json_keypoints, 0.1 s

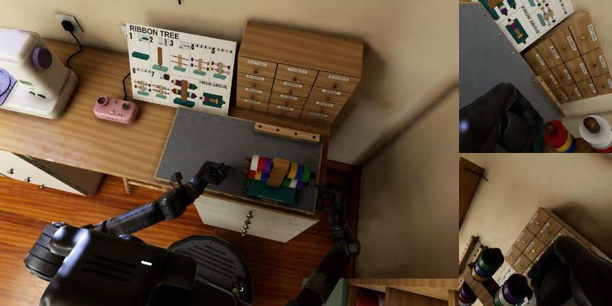R 460 -277 123, 18 96 22, 90 -25 35, 0, tips 21 44 80, 18 46 124, 6 43 75, -10 40 66, -22 39 60. L 408 0 131, 47 -88 -5, -80 -46 38, 0, tips 21 -44 80, 17 -48 124, 6 -44 75, -10 -40 66, -23 -38 60. Base. Camera 100 -119 1059, 36 15 -92, 38 -93 0
{"right": {"points": [437.9, -391.6, 96.8, 450.7, -274.1, 119.5, 468.7, -279.1, 126.5], "thumb": [20.9, 44.1, 80.3], "index": [17.6, 45.5, 123.8], "middle": [6.1, 43.5, 74.8], "ring": [-10.0, 40.0, 66.1], "little": [-22.1, 38.7, 59.9]}, "left": {"points": [350.6, 105.5, 137.0, 399.5, -4.5, 135.0, 415.6, 4.6, 127.3], "thumb": [20.6, -43.7, 80.3], "index": [17.2, -47.6, 124.4], "middle": [6.2, -43.8, 74.7], "ring": [-10.1, -39.8, 66.4], "little": [-22.6, -38.4, 59.8]}, "base": [0.0, 0.0, 0.000]}

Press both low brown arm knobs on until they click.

{"right": {"points": [412.4, -411.6, 99.1, 443.1, -297.7, 123.1, 460.2, -305.5, 129.9], "thumb": [21.3, 44.2, 80.6], "index": [17.6, 47.1, 124.3], "middle": [6.3, 43.5, 75.2], "ring": [-10.2, 40.1, 66.7], "little": [-22.0, 38.7, 59.8]}, "left": {"points": [333.1, 131.6, 145.0, 381.8, 21.5, 143.2, 398.0, 30.5, 135.6], "thumb": [21.3, -44.2, 80.4], "index": [17.3, -49.3, 125.3], "middle": [6.3, -43.2, 75.3], "ring": [-10.1, -39.8, 66.3], "little": [-22.6, -38.4, 59.7]}, "base": [0.0, 0.1, 0.000]}
